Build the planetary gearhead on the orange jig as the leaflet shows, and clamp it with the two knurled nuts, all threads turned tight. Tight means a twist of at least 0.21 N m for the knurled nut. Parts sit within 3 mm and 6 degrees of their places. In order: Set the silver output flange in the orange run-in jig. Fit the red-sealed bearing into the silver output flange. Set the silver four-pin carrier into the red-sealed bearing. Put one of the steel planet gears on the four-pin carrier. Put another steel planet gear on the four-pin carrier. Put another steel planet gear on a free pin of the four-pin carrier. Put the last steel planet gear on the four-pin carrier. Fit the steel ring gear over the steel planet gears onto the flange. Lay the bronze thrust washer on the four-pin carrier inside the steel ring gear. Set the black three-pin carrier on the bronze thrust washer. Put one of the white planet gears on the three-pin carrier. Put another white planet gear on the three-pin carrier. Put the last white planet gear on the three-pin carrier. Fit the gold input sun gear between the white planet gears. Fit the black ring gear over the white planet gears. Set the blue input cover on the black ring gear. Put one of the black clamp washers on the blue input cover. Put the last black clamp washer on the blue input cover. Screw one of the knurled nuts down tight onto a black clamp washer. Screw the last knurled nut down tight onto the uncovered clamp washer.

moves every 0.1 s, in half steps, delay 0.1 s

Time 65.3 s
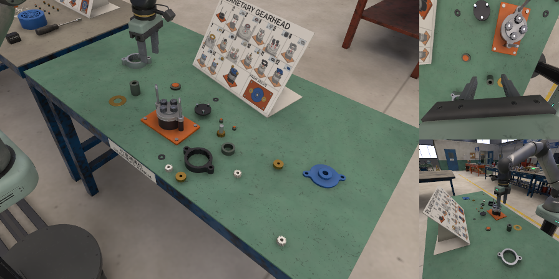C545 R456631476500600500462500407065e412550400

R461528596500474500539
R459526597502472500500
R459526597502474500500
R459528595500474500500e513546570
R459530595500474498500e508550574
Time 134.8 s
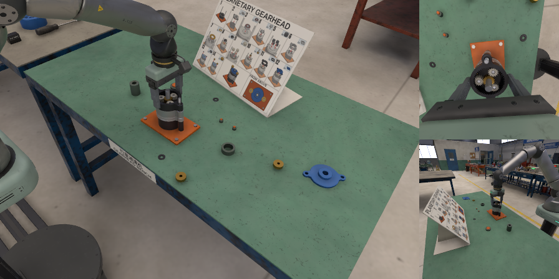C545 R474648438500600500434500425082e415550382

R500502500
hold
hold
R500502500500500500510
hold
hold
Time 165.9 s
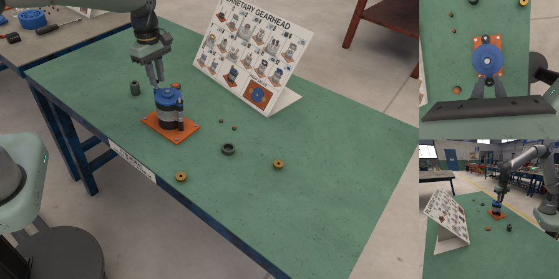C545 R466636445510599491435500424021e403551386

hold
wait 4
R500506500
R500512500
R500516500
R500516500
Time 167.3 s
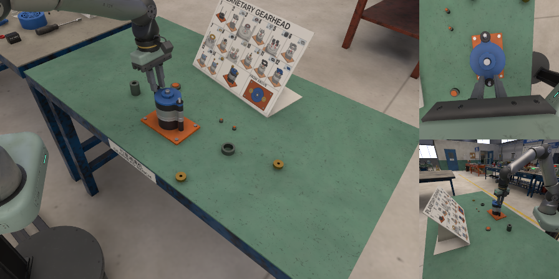C545 R466642445510599491435500424021e404552387

R500502500
hold
hold
R500502500500500500510
R500502500500500500507
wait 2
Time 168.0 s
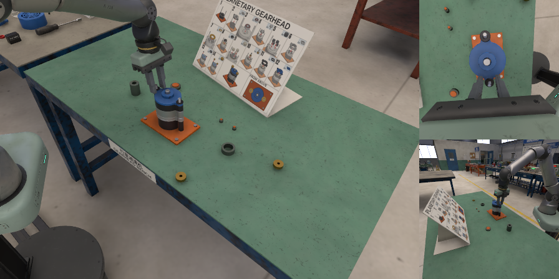C545 R466643445510599491435500424028e405552387

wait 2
R500486500
R498472498
R500460484
R507454465500498500500
R517468438502490502500e481486465
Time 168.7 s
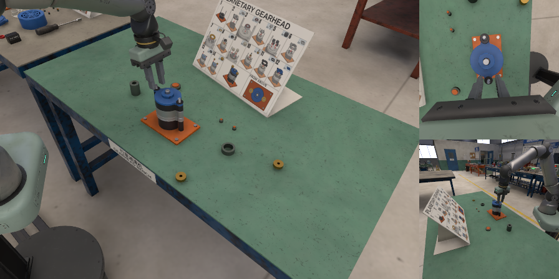C545 R467636443511599491435500424028e400550384

R527490417503484505500
R532510406503482507500
R530520407503482505518
R532528408503482505500
R532530408503480507500
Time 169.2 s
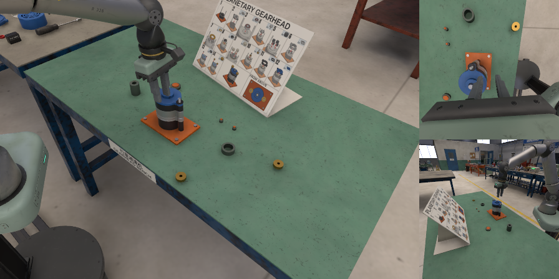C545 R474636419508600496447500415044e399548373

R532534410503480507500
R530538411501480504500
R529542413501480504500
R529548417501482506500
R526558425501484504500
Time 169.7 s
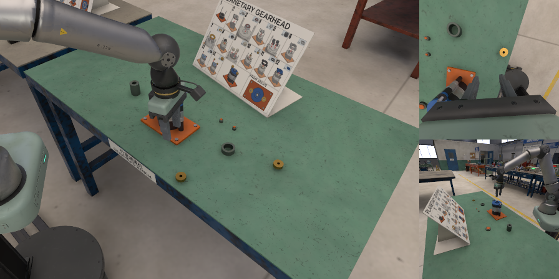C545 R482647395503600499464500407046e405553362

R522568437501486504500
R513566455502492502500
R508558477
R503540492
R502524498
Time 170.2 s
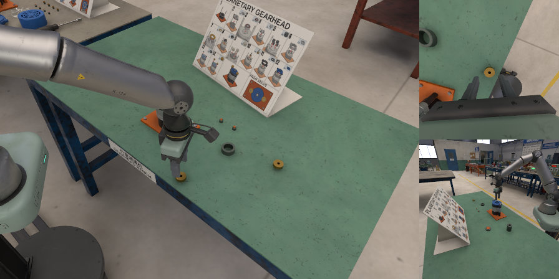C545 R486663382500600501472500404046e413560355

R500512500
R500506500
R500504500
hold
hold
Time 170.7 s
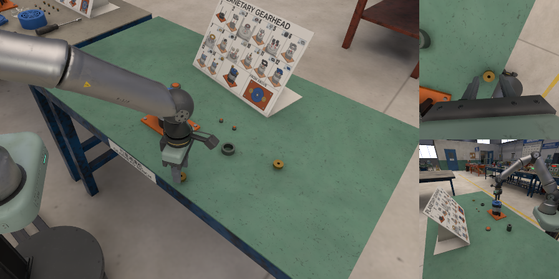C545 R486666382500600500472500404046e414560355

hold
R500508500
R500518500
R500524500
R500522500
R500512500
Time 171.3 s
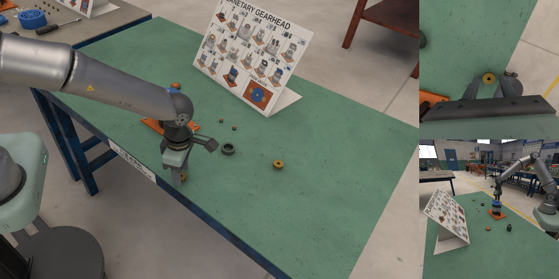C545 R486670382500600500472500404046e416562354

hold
R500500500
R500500500500500500469
hold
hold
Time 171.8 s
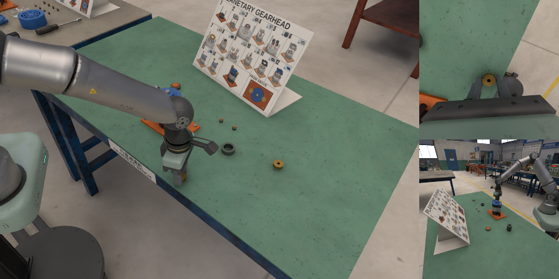C545 R486671382500600500472500404029e416562354

hold
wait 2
R502486502
R501468508500498500500
R498448528500492500500
R495434548500486500500
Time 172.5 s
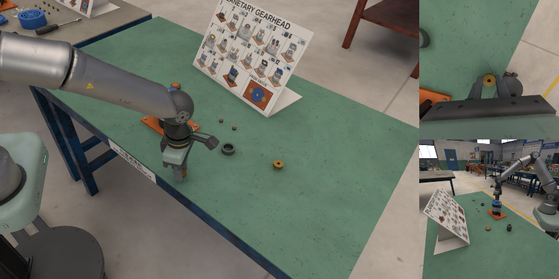C545 R486664385500600501475501403029e414560356

R496430568498482500500
R496432578500478502500
R493436584500476502500
R493436584500476500500
R495436586500476500500
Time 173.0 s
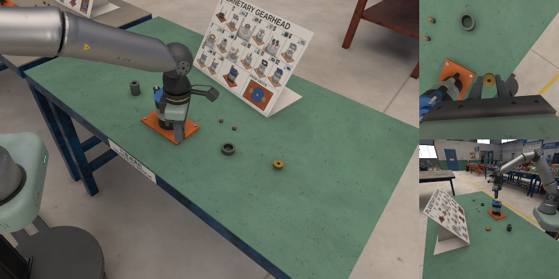C545 R485646406500600500495500400029e411556364

R495438584500476500500
R494440582500478500500
R495446576500480500500
R497470562500486500500
R497496544502492500500
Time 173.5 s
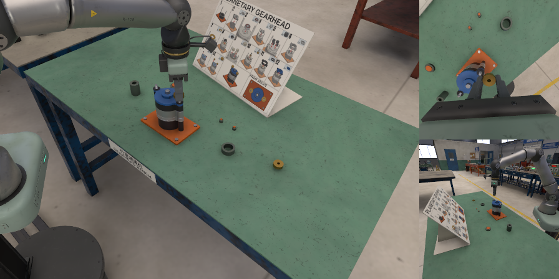C545 R484631427500600499514499401029e413557372

R498512524
R501516508
R500514502
R500508500
hold
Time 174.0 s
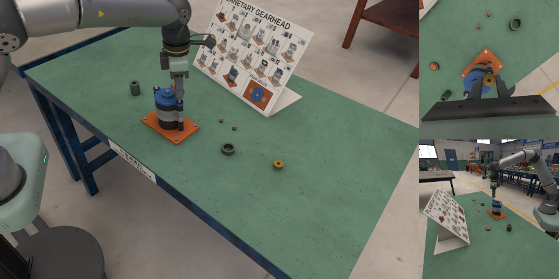C545 R484634430500600500516500401029e415558373

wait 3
R500500500
hold
hold
R498506500e505504495
R498512498
R500514498
R500514500
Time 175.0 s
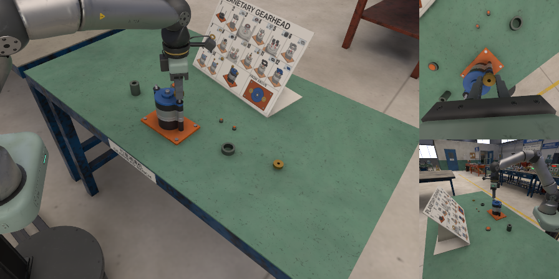C545 R483636430500600500516500401029e416559372

R500516500
R500514500
R500508500
hold
hold
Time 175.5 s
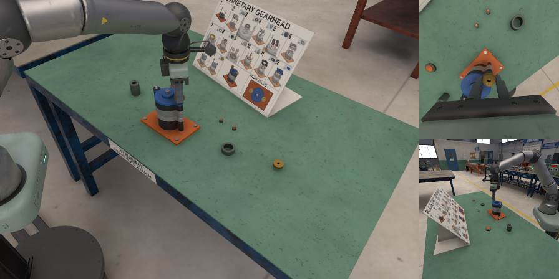C545 R484639430500600501516500401029e417559372

R500502500498548500500
R500502500500598500500
R500502500500614500500
R500502500500616502500
R500502500500616500500
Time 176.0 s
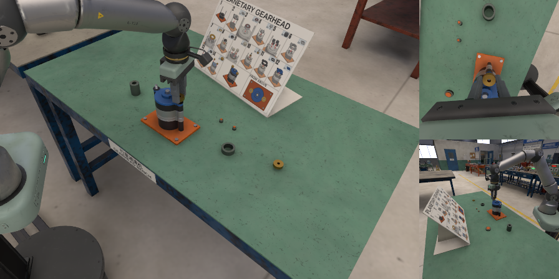C545 R484639430500600500449501414029e414557377

R500502500498614500500
R500502500500614500500
R500502500500616500500
R500502500500616502500
R500502500500616500500
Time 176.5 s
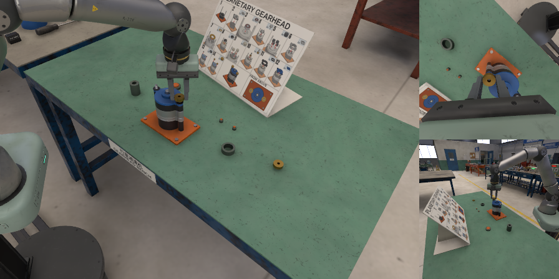C545 R484639430500600500402500518029e409555385

R500500498500616500500
R500500498500616500500
R500500498500614500500
R500500500500614502500
R500500500500616500500
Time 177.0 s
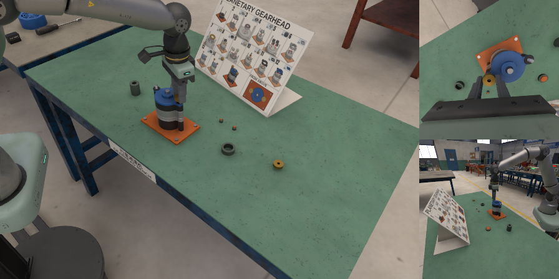C545 R484639430500600500472500596029e407554391

R500500500500616500500
R500500500500616500500
R500500500500616500500
R500500500500614500500e494500511
R500500500500614500500
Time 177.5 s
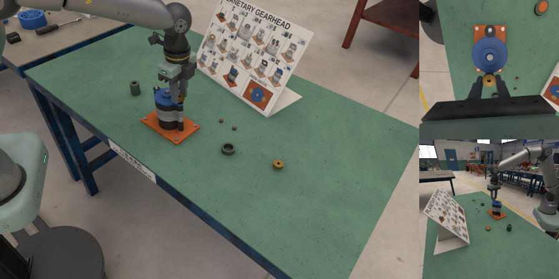C545 R484639430500600500573500568029e405553396

R500500500500616500500
R500500500500616500500
R500500500500614500500
R500500500500614500500
R500500500500616500500
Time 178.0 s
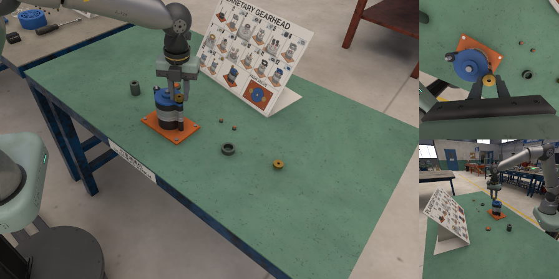C545 R484639430500600500594500466029e402554401

R500500500500610500500
R500500500498582500500
R500500500500552500500
R500500500500538500500
R500502500500536500500
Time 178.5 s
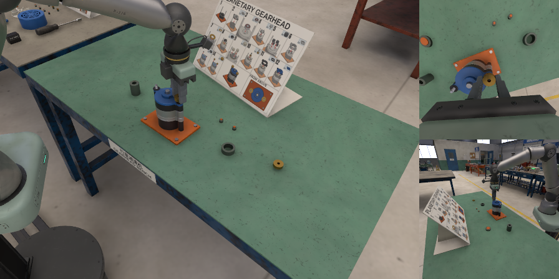C545 R484639430500600500549500413029e401554404

R500502500500536500500e488508541
R500504500500536500500e476520575
R500504500498536500500e474530591
R500504498498538502500e477542600
R500504498500538500500e480556604
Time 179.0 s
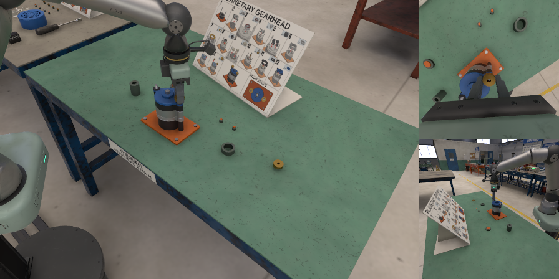C545 R484639430500600500515500401029e396560423

R500504498498536500500e486572607
R500504498498536500500e494594608
R500502498498538500500e506620608
R500502500498528500500e509610584
R500500500498512498500
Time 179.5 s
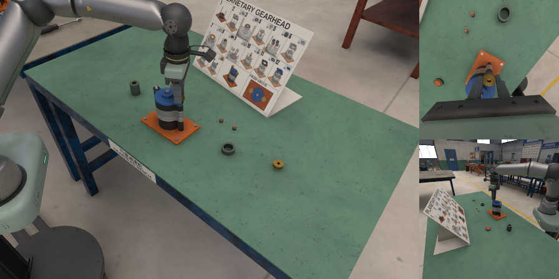C545 R484639430500600500484500401029e395580446

Re502518512
hold
hold
R500502500500500500510
R500502500500500500508
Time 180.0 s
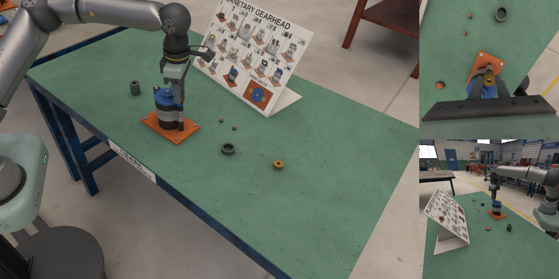C545 R484639430500600500481500402039e395587451

hold
hold
R500500500500474500500
R500500500500426500500
R500498500500394500500e495468479
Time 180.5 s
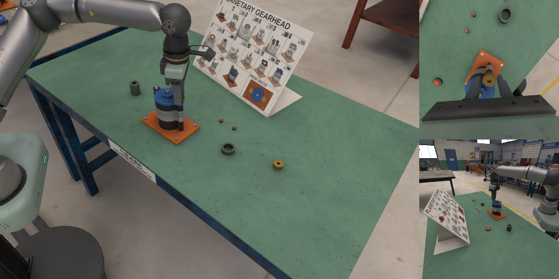C545 R484640430500600500507500400037e395584449

R500498500500386500500
R500500500500386500500
R500500498500386500500e496464473
R500500498500384500500
R500500500500384500500
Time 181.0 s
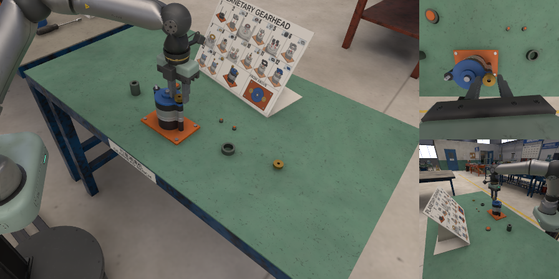C545 R484640430500600500592500461037e394574442

R498500500500386500500e499470469
R500500500500386500500
R500500500500384500500
R500498500500384500500e501470466
R500500500500386500500
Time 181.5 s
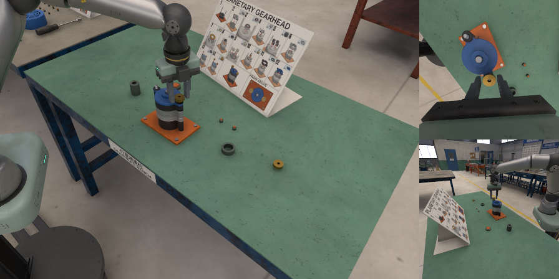C545 R483639430500600500576500565037e394566432

R500500500500386500500
R500498498500384500500e505480466
R500500500500384500500
R502500502500386500500
R500498500500386500500e507484469
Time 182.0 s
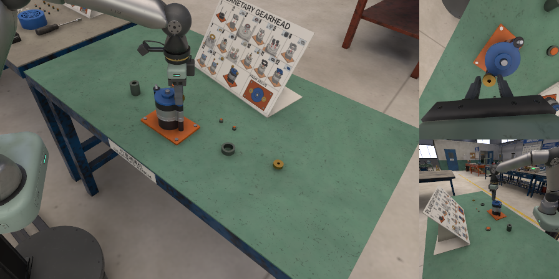C545 R484639430500600500476500597037e396560422

R500500500500386500500
R500502500500384500500
R500500498500384500500e508490473
R500500500500386500500
R500500502500386500500
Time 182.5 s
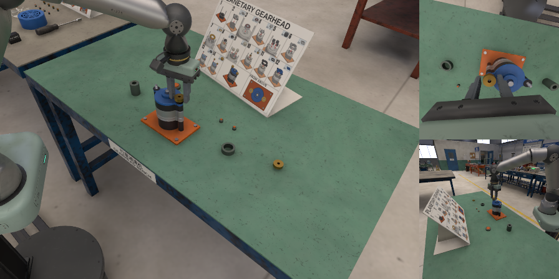C545 R484640430500600500403500523037e398556414

R500498500500386500500
R500500500500384500500e505494479
R500500500500384500500
R500500502500386500500
R500500500500386500500
